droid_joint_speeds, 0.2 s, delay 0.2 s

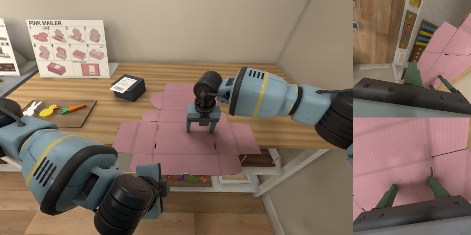R joints 113 22 -95 83 -94 83 -117, 556 -94 15, 0 0 -100, -2 -100 0, 80. L joints 111 24 -107 141 -140 87 34, 354 46 21, 47 -18 -86, 88 9 46, 0. Torso joints 386. Base. Head 0 47. Camera 200 0 468, 68 0 -73, 0 -100 0

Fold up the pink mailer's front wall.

[0.00, 0.00, 0.00, 0.00, 0.00, 0.00, 0.00, 0.27, 0.00, 0.00, 0.00, 0.00, 0.00, 0.00, 0.00, 1.00, 0.000, 0.000, 0.000, 0.00, 0.00, 0.00]
